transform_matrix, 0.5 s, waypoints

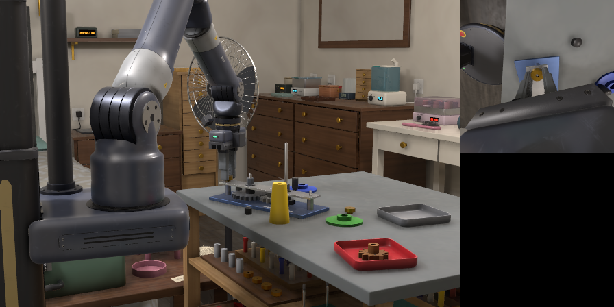R 376 345 63, 0 0 -100, 76 65 0, 23. Base. Camera -138 -1289 389, 30 94 -16, 95 -30 -1
matrix: -0.646 0.763 0.002 0.376 0.763 0.646 0.001 0.345 0.000 0.002 -1.000 0.063; gripper: 0.023
base: 0.000 0.000 0.000

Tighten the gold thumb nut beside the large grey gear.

matrix: 0.402 0.916 0.003 0.376 0.916 -0.402 -0.001 0.345 0.000 0.004 -1.000 0.063; gripper: 0.000
